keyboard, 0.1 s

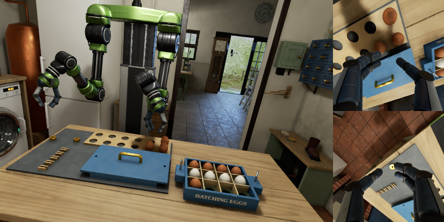R -555 321 868, -9 99 -11, 64 14 76, 25, tips 0 -22 145, 12 20 146, -12 20 146. L -11 363 804, 6 100 -4, 83 -8 -56, 33, tips 0 26 145, 12 -24 147, -12 -24 147. Base. Camera 501, 4 32 95, 99 -12 0

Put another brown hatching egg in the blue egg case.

L> a2 f10 w1
